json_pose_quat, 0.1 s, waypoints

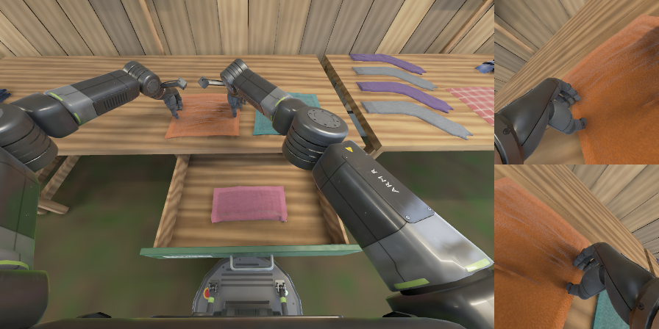R 729 53 817, 0 1 -100, 100 4 0, 38, tips 15 19 124, 21 71 125, 4 72 125, -12 71 122, -28 77 110. L 717 289 817, 1 0 -100, -100 -4 -1, 38, tips 14 -20 124, 21 -73 125, 4 -72 125, -12 -71 122, -28 -74 109. Base. Head 0 47. Camera 145 2 1263, 56 0 -83, 0 -100 0
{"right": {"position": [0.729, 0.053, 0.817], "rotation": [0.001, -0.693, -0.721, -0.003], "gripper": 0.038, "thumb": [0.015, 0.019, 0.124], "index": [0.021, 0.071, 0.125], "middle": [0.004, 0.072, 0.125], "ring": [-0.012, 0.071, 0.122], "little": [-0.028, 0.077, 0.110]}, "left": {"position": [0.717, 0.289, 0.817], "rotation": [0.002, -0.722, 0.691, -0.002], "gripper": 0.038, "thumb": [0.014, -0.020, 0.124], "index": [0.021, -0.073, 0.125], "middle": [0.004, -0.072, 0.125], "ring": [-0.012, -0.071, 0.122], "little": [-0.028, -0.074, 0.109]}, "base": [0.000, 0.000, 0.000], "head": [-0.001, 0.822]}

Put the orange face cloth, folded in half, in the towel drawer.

{"right": {"position": [0.729, 0.053, 0.813], "rotation": [0.002, -0.694, -0.720, 0.000], "gripper": 0.030, "thumb": [0.015, 0.023, 0.125], "index": [0.021, 0.066, 0.125], "middle": [0.004, 0.068, 0.125], "ring": [-0.012, 0.068, 0.122], "little": [-0.028, 0.074, 0.110]}, "left": {"position": [0.716, 0.290, 0.813], "rotation": [-0.001, -0.722, 0.691, -0.003], "gripper": 0.032, "thumb": [0.015, -0.023, 0.124], "index": [0.021, -0.070, 0.125], "middle": [0.004, -0.069, 0.125], "ring": [-0.012, -0.066, 0.122], "little": [-0.028, -0.070, 0.109]}, "base": [0.000, -0.001, 0.000], "head": [0.001, 0.821]}
